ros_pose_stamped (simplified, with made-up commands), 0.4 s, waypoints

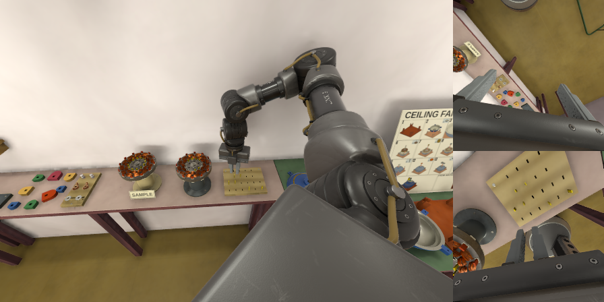R 408 -420 146, -5 0 -100, -87 -48 4, 14. L 584 246 498, 0 0 -100, 0 100 0, 110. Base. Head -46 43. Camera 108 -60 691, 51 -53 -68, -72 -69 0
right_pose: {position: {x: 0.4080, y: -0.4197, z: 0.1461}, orientation: {x: 0.861, y: -0.508, z: -0.021, w: 0.012}}
right_gripper: {position: 0.0137}
left_pose: {position: {x: 0.5835, y: 0.2458, z: 0.4978}, orientation: {x: 0.000, y: -1.000, z: 0.000, w: 0.001}}
left_gripper: {position: 0.1100}
base: {forward: 0.0000, left: 0.0000, turn_left: 0.000}
head: {pan: -0.804, tilt: 0.752}

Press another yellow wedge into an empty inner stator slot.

right_pose: {position: {x: 0.3609, y: -0.4592, z: 0.0754}, orientation: {x: 0.926, y: -0.378, z: -0.003, w: 0.000}}
left_pose: {position: {x: 0.5832, y: 0.2454, z: 0.4981}, orientation: {x: 0.000, y: -1.000, z: 0.000, w: 0.000}}
base: {forward: -0.0004, left: 0.0000, turn_left: 0.000}
